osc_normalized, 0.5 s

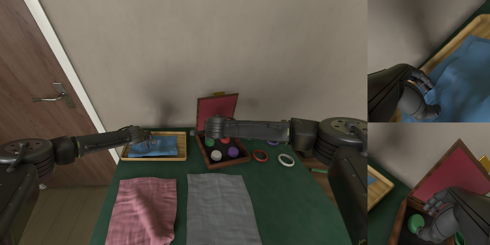R 600 -109 122, 14 -2 -99, 99 -10 14, 30, tips 13 18 104, 20 61 105, 5 61 105, -8 34 55, -18 33 49. L 637 188 20, 5 0 -100, -100 1 -5, 32, tips 12 -17 104, 20 -61 105, 5 -62 105, -8 -34 55, -18 -33 50. Base. Head 0 41. Camera 139 0 607, 75 0 -66, 0 -100 0

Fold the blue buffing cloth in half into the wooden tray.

[0.000, 0.000, 0.000, 0.000, 0.000, 0.000, 0.24, 0.000, 0.000, 0.000, 0.000, 0.000, 0.000, 0.000, 0.000, 0.000, 0.000, 0.000, 0.000, 0.000, 0.000, 0.000, -0.026, 0.000, 0.003, 0.000, 0.000, 0.000, 0.60, -0.005, -0.049, -0.003, 0.000, 0.055, 0.001, 0.000, 0.054, 0.001, 0.000, 0.000, 0.000, 0.000, 0.000, 0.000, 0.000, 0.000, 0.000, 0.000, 0.000]
